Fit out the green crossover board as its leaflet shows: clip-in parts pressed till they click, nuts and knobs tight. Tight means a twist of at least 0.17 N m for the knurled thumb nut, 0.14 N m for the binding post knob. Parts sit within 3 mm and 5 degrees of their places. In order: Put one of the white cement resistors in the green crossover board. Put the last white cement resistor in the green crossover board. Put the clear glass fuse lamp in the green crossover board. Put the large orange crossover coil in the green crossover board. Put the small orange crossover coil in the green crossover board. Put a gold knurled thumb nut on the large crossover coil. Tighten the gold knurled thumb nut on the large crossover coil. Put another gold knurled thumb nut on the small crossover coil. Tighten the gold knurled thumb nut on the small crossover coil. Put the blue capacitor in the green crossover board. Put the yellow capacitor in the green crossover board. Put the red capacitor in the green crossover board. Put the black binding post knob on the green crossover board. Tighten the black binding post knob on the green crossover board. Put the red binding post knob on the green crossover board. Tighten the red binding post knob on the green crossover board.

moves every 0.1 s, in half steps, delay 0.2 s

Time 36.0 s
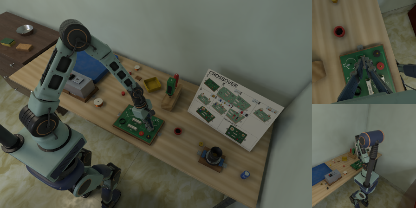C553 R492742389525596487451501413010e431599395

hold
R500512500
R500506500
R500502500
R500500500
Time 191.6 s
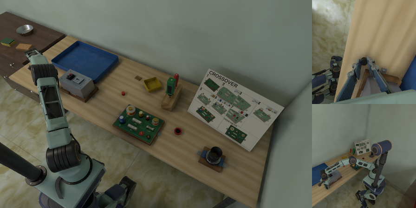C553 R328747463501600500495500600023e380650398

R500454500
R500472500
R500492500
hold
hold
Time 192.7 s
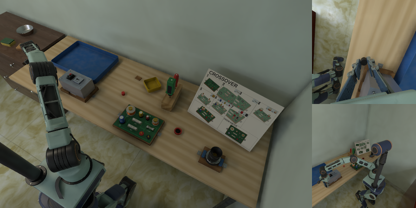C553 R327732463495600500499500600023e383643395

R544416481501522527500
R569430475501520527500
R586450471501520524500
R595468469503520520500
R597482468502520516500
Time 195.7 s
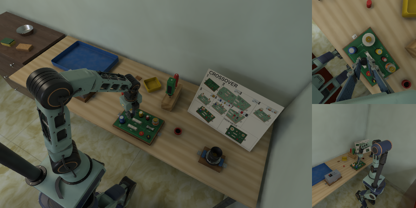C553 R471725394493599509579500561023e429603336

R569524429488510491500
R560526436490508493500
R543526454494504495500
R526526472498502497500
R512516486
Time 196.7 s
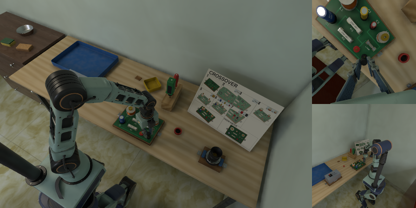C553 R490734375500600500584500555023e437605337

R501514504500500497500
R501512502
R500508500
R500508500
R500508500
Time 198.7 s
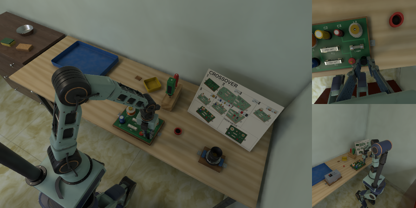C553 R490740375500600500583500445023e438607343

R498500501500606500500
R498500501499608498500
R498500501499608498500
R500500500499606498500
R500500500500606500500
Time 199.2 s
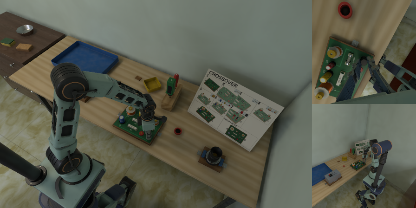C553 R490740375500600500497500400023e435607348

R500500500502604499500
R500500500499608498500
R500500500499606498500
R500500500500608497500e490502513
R500500500500604497500
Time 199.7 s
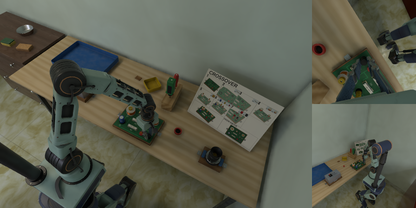C553 R490740375500600500413500451023e432608353

R500500500500604497500
R500500500500608497500
R500500500500606497500
R500500500500606497500
R500500500499606498500
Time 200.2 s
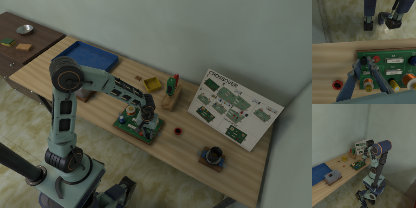C553 R490740375500600500412500548023e429609358

R500500500499598498500
R500500500499562498500
hold
hold
hold
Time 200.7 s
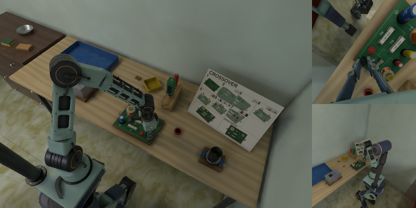C553 R490740375500600500462500593023e426611364

R498500501500500500510
hold
hold
hold
R502500499499476498500
R502500499500434500500
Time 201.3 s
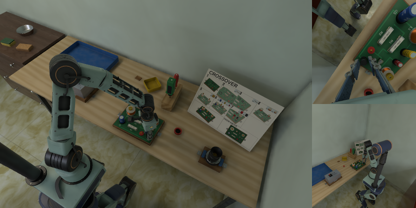C553 R490740375500600501462499593033e426611364

R500500500498406501500
R502498499500398500500
R500500500500398500500
R500500500498398501500
R500500500498398501500
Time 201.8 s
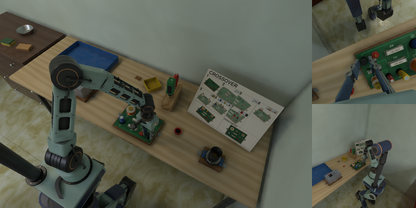C553 R490740375500600500410500544033e430609357

R500500500501400502500
R500500500501398502500
R500500500501396502500
R500500500498396501500
R502500499498398501500
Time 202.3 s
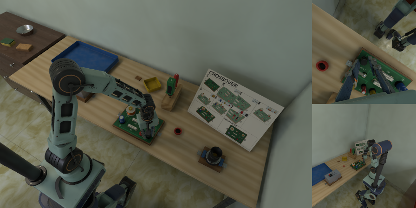C553 R490740375500600500414500449033e433608352

R500500500501400502500
R500500500501396502500
R500500500500398500500
R500500500500396500500
R500500500498396501500
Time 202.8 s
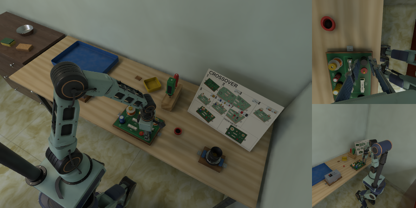C553 R490740375500600500495500400033e436607347

R500500500498398501500
R500500500500398500500
R500500500501398502500
R500500500500396503500
R500500500498396501500
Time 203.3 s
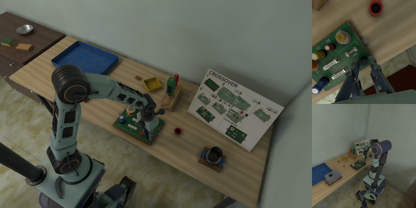C553 R490740375500600500581500441033e438607343

R500500500500396500500
R500500500500398500500
R500500500500398500500
R500500500501398502500
R500500500500396503500
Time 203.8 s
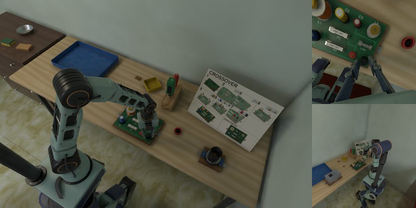C553 R490740375500600500594500535033e441607339

R500500500498398501500
R500500500500420500500
R499500498500462500500
hold
hold
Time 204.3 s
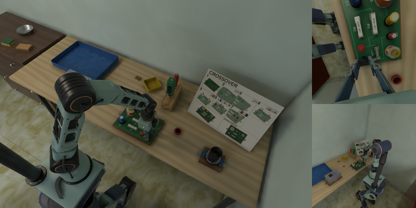C553 R490740375500600500536500593033e443607336

R500500500500500500467
hold
hold
hold
hold
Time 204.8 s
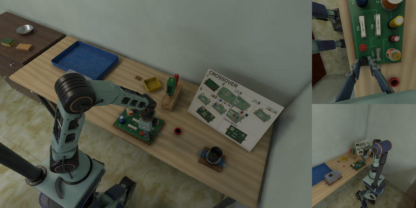C553 R490740375500600500534500594023e443607336

hold
R500500500500524500500
R500500500502566499500
R500500500502594499500
R500500500500602500500
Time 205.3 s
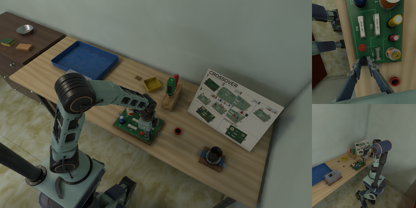C553 R490740375500600500547500588023e442607337

R500500500500602500500
R500500500500604497500
R500500500499604498500
R500500500499604498500
R500500500500602497500
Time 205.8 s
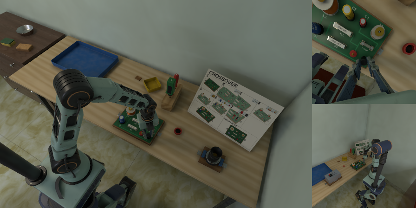C553 R490740375500600500600500509023e440607341

R500500500500604497500
R500500500499602498500
R500500500499604498500
R500500500499602498500
R500500500499602498500
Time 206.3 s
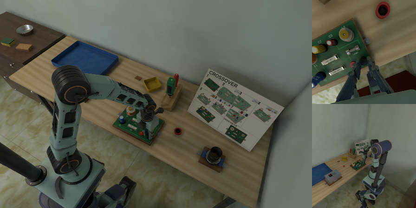C553 R490740375500600500562500422023e437607345

R500500500499602498500
R500500500499602498500
R500500500499602498500
R500502500499602498500
R500502500500604500500
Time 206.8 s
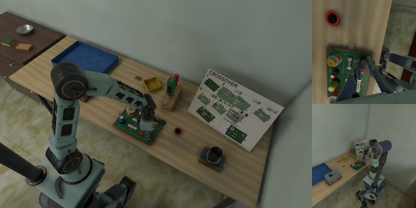C553 R490740375500600500469500405023e435607350

R500502500502604499500
R500502500500602497500
R500502500499604498500
R500502500499602498500
R500502500499604498500
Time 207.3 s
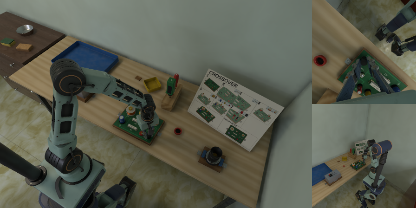C553 R490740375500600500404500473023e432609355

R500502500499604498500
R500502500499602498500
R500502500499602498500
R500502500499604498500
R500500500499580498500
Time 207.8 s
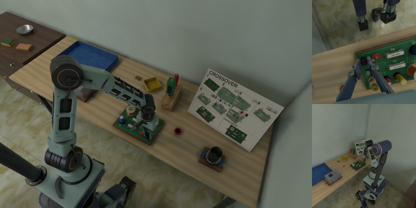C553 R490740375499600500425499566023e428611362

R500500500499538498500
hold
hold
R500500500499500498510
hold
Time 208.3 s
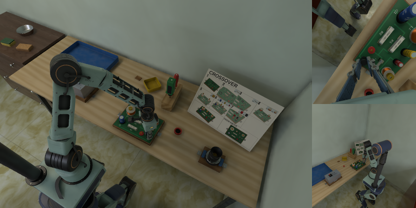C553 R490741375500600501462499593023e426612365

hold
hold
R500500500500492500500
R500500500500456500500
R500500500498418501500
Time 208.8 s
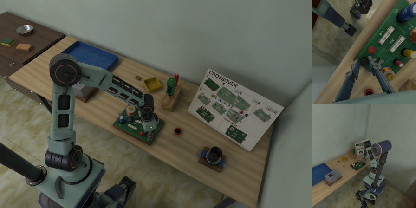C553 R490741375500600500462500592033e426612365

R502500499498400501500
R501500502501396502500
R500500500501398502500
R500500500500398500500
R500500500500396500500
